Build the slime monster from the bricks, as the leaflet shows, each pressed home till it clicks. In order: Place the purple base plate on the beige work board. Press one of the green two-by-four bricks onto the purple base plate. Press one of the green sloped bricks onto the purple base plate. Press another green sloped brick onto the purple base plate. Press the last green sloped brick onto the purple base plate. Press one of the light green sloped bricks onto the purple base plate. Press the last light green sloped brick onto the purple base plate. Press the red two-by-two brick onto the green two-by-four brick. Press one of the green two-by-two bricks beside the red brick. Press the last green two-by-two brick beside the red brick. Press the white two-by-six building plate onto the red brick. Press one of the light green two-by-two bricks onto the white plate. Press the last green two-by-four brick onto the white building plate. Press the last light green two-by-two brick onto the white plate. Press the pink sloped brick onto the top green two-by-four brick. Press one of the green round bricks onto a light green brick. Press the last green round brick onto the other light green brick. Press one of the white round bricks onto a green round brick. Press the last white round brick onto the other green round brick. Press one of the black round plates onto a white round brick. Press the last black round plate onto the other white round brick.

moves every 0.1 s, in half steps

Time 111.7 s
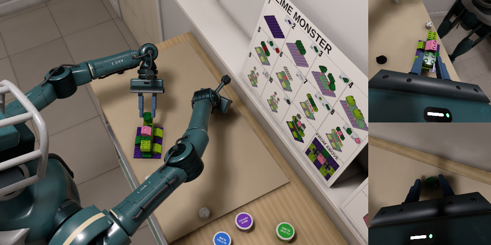C556 R526803473532579553585500448044e493734375 L459787447496564424400500505030e395748456

R502530500500508500500 L497514479500496502500
R502528500 L495514478
R502520500 L498510483
R500512500 L507508495
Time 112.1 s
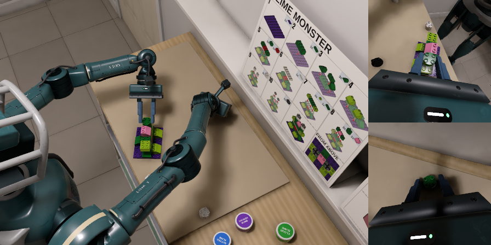C556 R526808473534579552584500446044e491738376 L459790444497564423400499503030e391751458

R500504500500500500474 L508510500
L502518500502500498500
L498524502504498499500
L498520502
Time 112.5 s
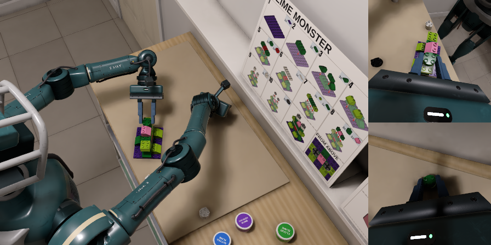C556 R526808473534579552584500446030e491738376 L459790444497564423400500504030e391751458

L500516502
L500508502502500500500
L500504502
L500502502500500500500
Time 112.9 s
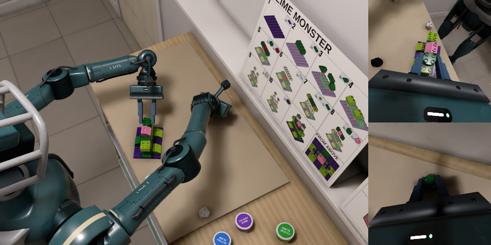C556 R526808473534579552584500446030e491738376 L459790444497564423400500503030e391751458

hold
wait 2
L500502502500500500513
hold
hold
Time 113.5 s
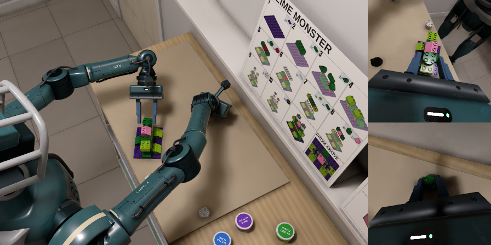C556 R526808473534579552584500446030e491738376 L459791444497564423400500503044e391751458

hold
R500498500 L502496500
R500488500 L502486500
R500472500 L500474498
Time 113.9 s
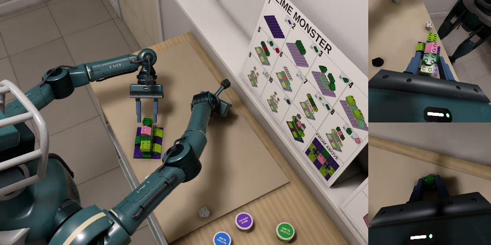C556 R527806473534579552584500446030e492737376 L459789444497564423400500503043e391751458

R500460500 L498464500
R493458496 L495466505
R480458487500496500500 L484476515
R457464472500490500500 L467486527
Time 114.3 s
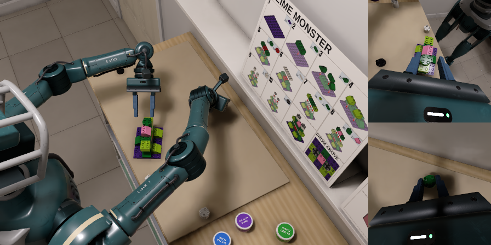C556 R523797471533578553585500448030e494729373 L456782446497564423400500503043e389748460

R433466454498484500500e536442449 L448492546
R413468441498480500500 L438496554
R404470435500480502500e536456434 L438498554
R403472432500478502500e531466437 L449504542
